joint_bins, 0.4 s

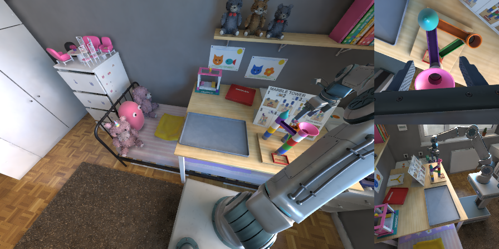R joints 43 34 17 77 -6 69 -58, 568 -295 322, 6 4 -100, 53 -85 0, 75. Torso joints 529. Base. Camera -3 169 784, 61 16 -77, 25 -97 0

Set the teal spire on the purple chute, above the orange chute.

170 110 131 145 152 124 87 255 128 128 128 128
